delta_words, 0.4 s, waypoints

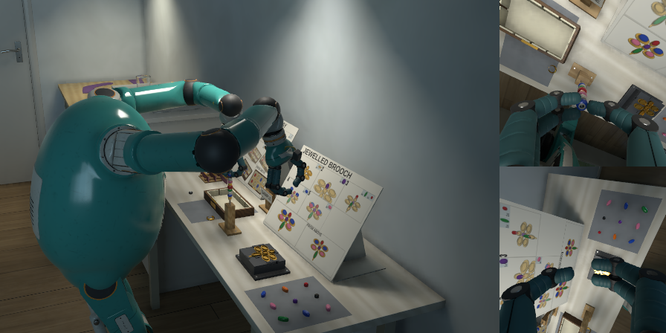R 123 577 1408, 33 94 6, -70 29 -65, 22, tips 0 -20 130, 12 19 131, -12 19 130. L -52 654 1706, 0 100 -1, 76 0 -65, 7, tips 0 14 129, 12 -10 130, -12 -10 130. Base. Camera 846, 1 34 94, 100 -2 0

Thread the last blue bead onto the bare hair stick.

R right 0 open 1t500500500i500499500m500500500 L down 5 close 1t500499500i500501500m500500500
